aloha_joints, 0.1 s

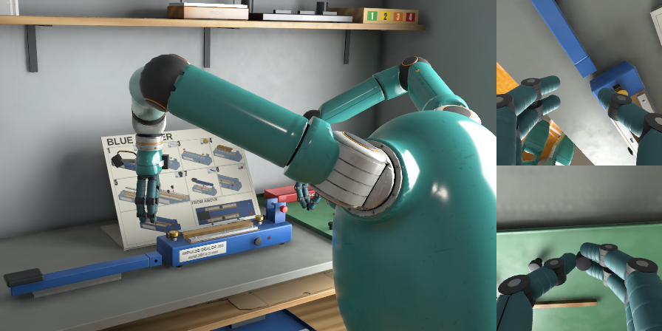R joints 114 76 -118 106 104 -60 62, 453 -309 66, 1 -1 -100, 95 -31 1, 5, tips 0 -11 144, 12 9 145, -12 14 146. L joints 121 58 -113 85 -61 70 -14, 535 216 150, 1 -1 -100, 58 -81 1, 39, tips 0 29 145, 12 -28 147, -12 -28 147. Torso joints 471. Base. Camera -426 1056 578, 61 -75 -24, -77 -64 2
[2.110, 1.021, -1.980, 1.488, -1.063, 1.224, -0.251, 0.31, 0.000, 0.029, 0.145, 0.012, -0.028, 0.147, -0.012, -0.028, 0.147, 1.985, 1.329, -2.052, 1.853, 1.819, -1.053, 1.080, 0.04, 0.000, -0.011, 0.144, 0.012, 0.009, 0.145, -0.012, 0.014, 0.146, 0.471, 0.000, 0.000, 0.000]

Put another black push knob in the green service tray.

[2.105, 1.018, -1.980, 1.483, -1.061, 1.223, -0.254, 0.31, 0.000, 0.029, 0.145, 0.012, -0.028, 0.147, -0.012, -0.028, 0.147, 1.916, 1.355, -2.069, 1.841, 1.775, -0.999, 1.044, 0.00, 0.000, 0.016, 0.129, 0.012, -0.009, 0.136, -0.012, -0.011, 0.134, 0.471, 0.000, 0.000, 0.000]
